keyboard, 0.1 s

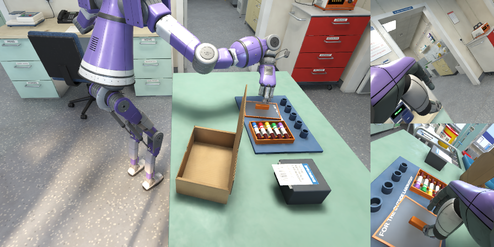R 350 538 804, -1 100 0, -14 0 -99, 32, tips 15 24 124, 24 70 125, 6 70 125, -10 40 66. L -265 383 1672, 31 82 48, -45 57 -69, 16, tips 15 -25 124, 15 -68 126, 6 -43 75, -10 -40 66. Base. Camera 626, 0 65 76, 100 0 0

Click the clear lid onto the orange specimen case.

R> f10 x6
